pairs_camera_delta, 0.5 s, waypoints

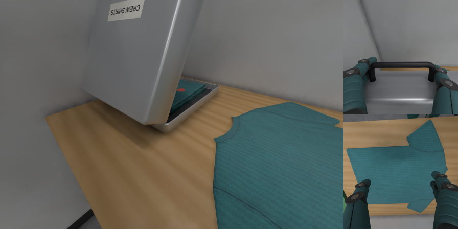R 341 -25 -37, 0 84 55, -77 -35 54, 126, tips 0 -75 146, 12 74 147, -12 74 147. L -51 -471 348, 57 -6 82, 77 39 -51, 121, tips 0 76 145, 12 -59 148, -12 -66 146. Base. Head 40 33. Camera 265, 0 -84 -55

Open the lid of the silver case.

R: position x=+0 y=+0 z=-1 | L: position x=-28 y=+2 z=-43 rotation rx=+5.2 ry=+1.7 rz=-3.2 grip=-15 thumb thumb_x=+0 thumb_y=-34 thumb_z=+8 index index_x=+0 index_y=+21 index_z=+2 middle middle_x=+0 middle_y=+32 middle_z=+3 | base forward=+0 left=+0 turn_left=+0.0 | head pan=-0.1 tilt=+0.0
